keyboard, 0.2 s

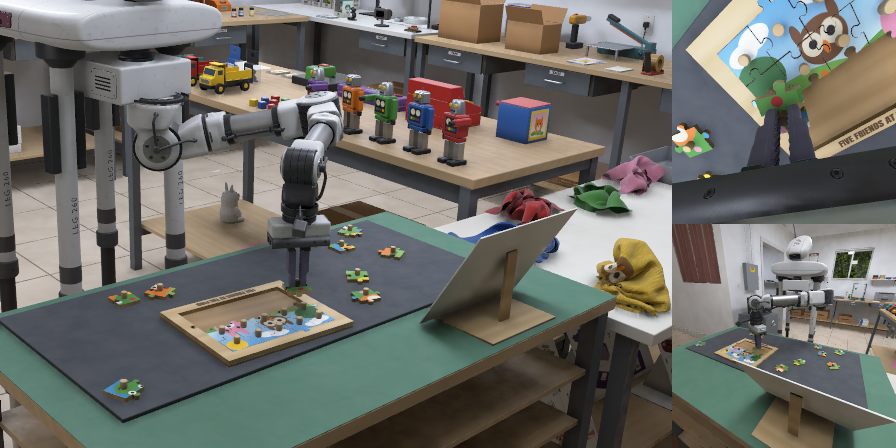R -40 672 1586, 0 100 0, -96 0 -27, 10. Base. Camera 750, 2 33 94, 100 -5 0

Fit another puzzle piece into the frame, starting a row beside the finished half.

> a48 f2 s28 e18 x10
